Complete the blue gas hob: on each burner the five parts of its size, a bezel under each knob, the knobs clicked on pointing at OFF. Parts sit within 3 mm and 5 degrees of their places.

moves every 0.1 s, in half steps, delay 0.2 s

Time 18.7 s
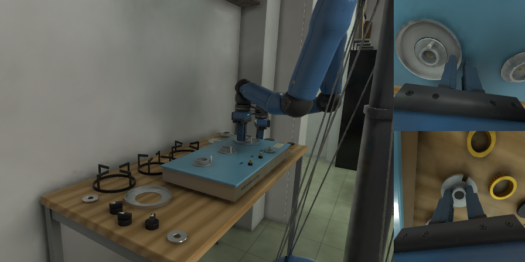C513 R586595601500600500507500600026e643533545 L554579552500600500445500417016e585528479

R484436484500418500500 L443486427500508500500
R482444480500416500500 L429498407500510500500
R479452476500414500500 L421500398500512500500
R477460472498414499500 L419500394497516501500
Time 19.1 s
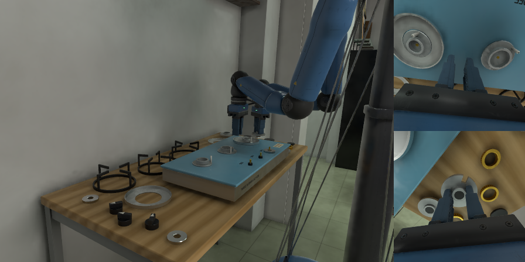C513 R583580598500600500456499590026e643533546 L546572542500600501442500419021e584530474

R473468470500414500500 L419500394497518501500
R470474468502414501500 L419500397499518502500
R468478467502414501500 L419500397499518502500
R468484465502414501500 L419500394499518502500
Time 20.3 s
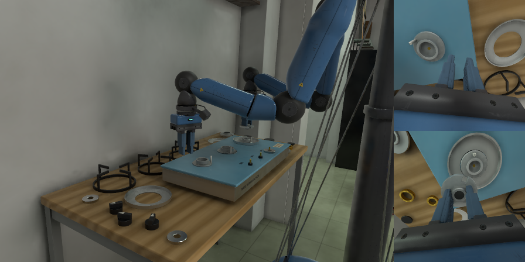C513 R562567575498600501436499423026e636534552 L493573472500600501415501447021e570529457

R478504475499468497500 L476574474499508502500
R491504488498486499500 L490562489
L498540499497502501500
R502498501500500500500 L500518500
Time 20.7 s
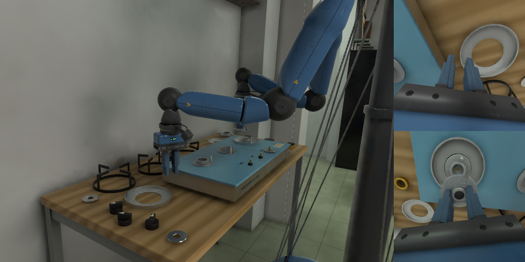C513 R554568566500600500475500403026e630533553 L483587459500600501411501454021e563527454

L500504500
hold
hold
R511504497 L500504500
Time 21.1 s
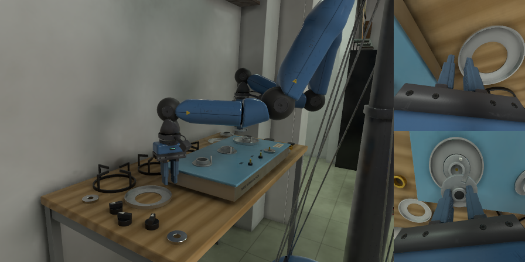C513 R554568566500600500477500403026e629533553 L483592459500600500411500455021e562526454

R524512495 L500510500
R529516494500498500500 L500514500
R526518495 L500516500
R521520496 L500516500
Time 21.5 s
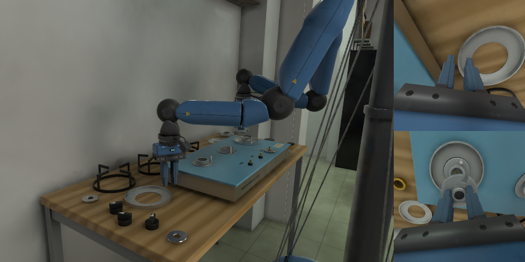C513 R556570565500600500477500403026e632534552 L482594459500600500411500455021e562526454

R514522496 L500516500
R506522497 L500516500
R501520498 L500514500
R500516500 L501514498
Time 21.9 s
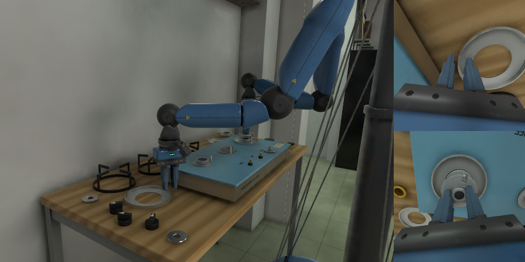C513 R561574564500600500478500403026e638534551 L482597459500600500411500455021e561526454

R502514501 L501514498
hold
L500502500
R500502500500500500512 L500500500502500501479
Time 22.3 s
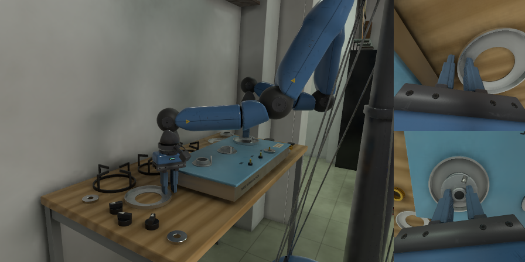C513 R561579564500600500478500403026e639534551 L482601459500600500411500455021e561526454

hold
hold
hold
hold
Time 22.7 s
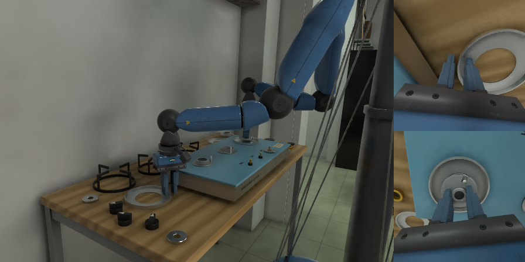C513 R561579564500600500478500403026e639534551 L483601459500600500411500455020e561526453

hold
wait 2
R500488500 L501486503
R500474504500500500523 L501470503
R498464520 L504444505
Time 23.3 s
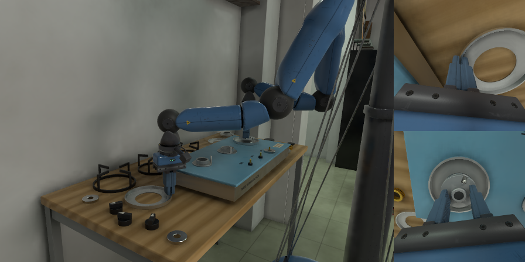C513 R561579564500600500478500403038e639534551 L482601459499600500411500455004e561526453

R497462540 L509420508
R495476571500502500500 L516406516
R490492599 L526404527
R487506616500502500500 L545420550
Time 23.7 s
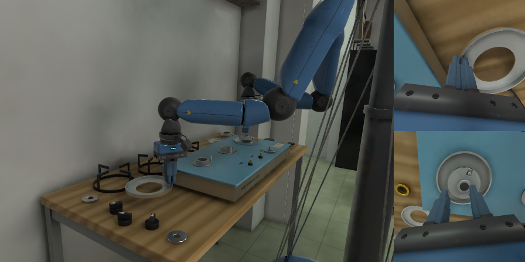C513 R561572569500600500478500403038e636534552 L483590460499600500411500455004e563527454

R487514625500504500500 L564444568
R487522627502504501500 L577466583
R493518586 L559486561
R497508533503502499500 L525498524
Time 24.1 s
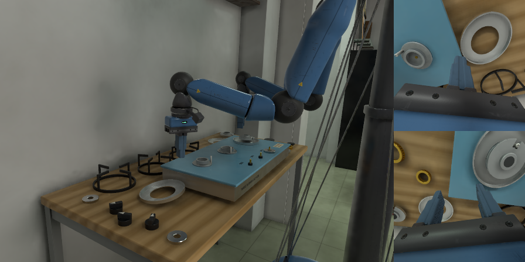C513 R558572593500600499475499403061e627533557 L493572470499600500411499455000e570529456

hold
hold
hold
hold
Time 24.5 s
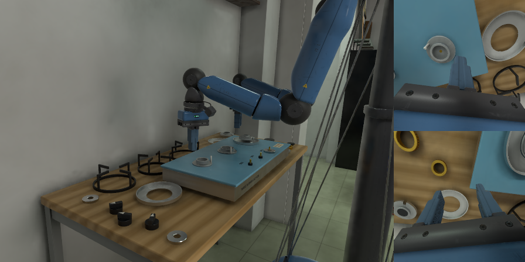C513 R557575604500600500474500403061e622532561 L500570478499600500411499455000e575531457

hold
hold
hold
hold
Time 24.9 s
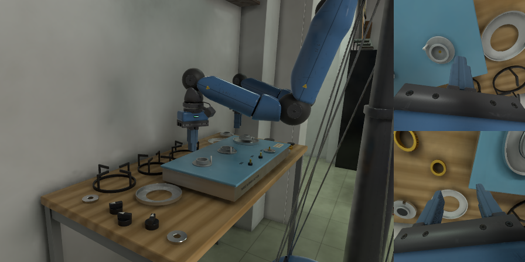C513 R557575604500600500474500403061e622532561 L500570478500600500411500455000e575531457

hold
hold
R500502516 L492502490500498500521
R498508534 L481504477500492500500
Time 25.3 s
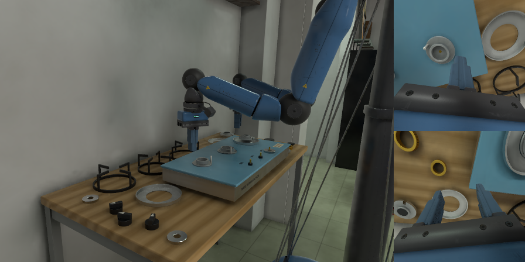C513 R557575604500600500474500403061e622532561 L500570478500600500411500455000e575531457

R494514561501502503500 L464512458500484500500
R489520589501502505500 L450524440500474500500
R487526613502502508500 L435536425500460500500
R487530627504504509500 L428544413500450500500
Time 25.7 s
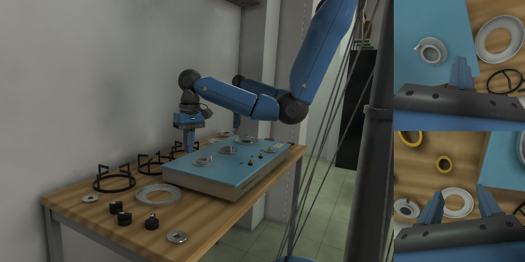C513 R556577611499600500473500404061e620531564 L496572473500600500414500449000e572530456

R486530634505506512500 L427550411498446499500
R487528632505504512500 L430554414497448501500
R490524619505504508500 L437552426499456502500
R491520602503504506500 L447544436499466502500
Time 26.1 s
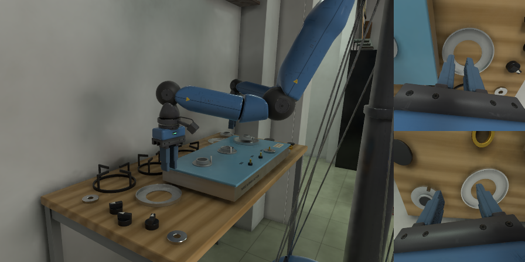C513 R553583638492600502471499404061e612526578 L481582454501600500437501422021e560526452

R494514573 L464530455499480502500
R497508545503500502500 L479516473499490502500
R498504520 L491506488
hold
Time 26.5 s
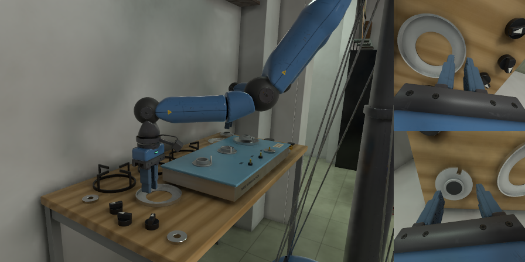C513 R551588660488599503468499405061e605516595 L469591440500600500459500409021e547519447

hold
hold
hold
hold
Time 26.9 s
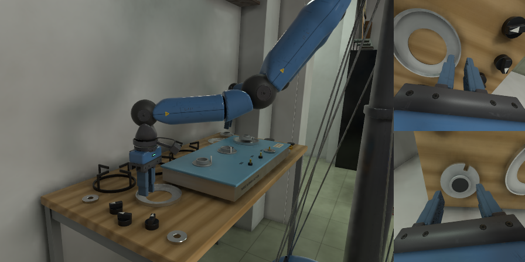C513 R551589663487599504469500405061e604515597 L468592439500600500460500408021e546518446

L498500499
R498498499 L498500499
hold
L500500500
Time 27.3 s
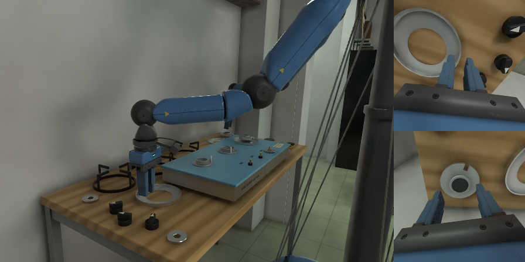C513 R551589663487599504469500405061e604515596 L468592439500600500460500408021e546518446

R500500500
hold
L500506500
L502520501
L502530501
L500532500
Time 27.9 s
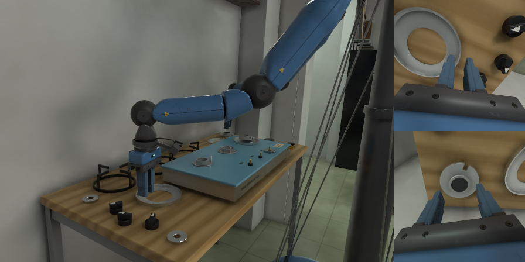C513 R551589663487599505469500405061e604515596 L467593439500600500460500408021e545517446

L500528500
L500522500
L502514501
hold
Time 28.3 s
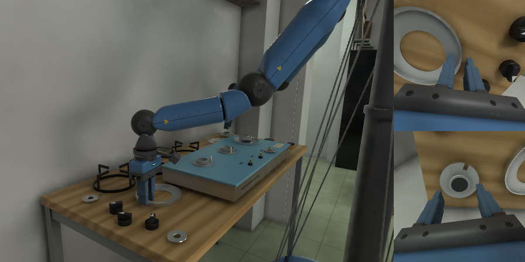C513 R551589663487599505469500405061e604515596 L468600439500600500460500408021e543516446

hold
L500500500500500500479
hold
hold
hold
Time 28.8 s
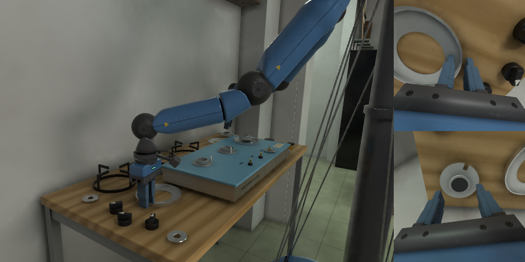C513 R551589663487599505469500405061e604515596 L468602439500600500460500408021e542515446

hold
hold
L499496497
L499488497
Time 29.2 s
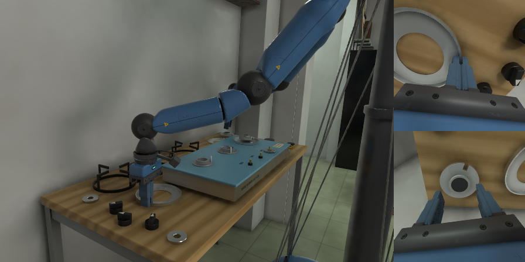C513 R551589663487599505469500405061e604515596 L468602439500600500460500408004e542515446

L498478496
L495470492
L494466490
L494466490
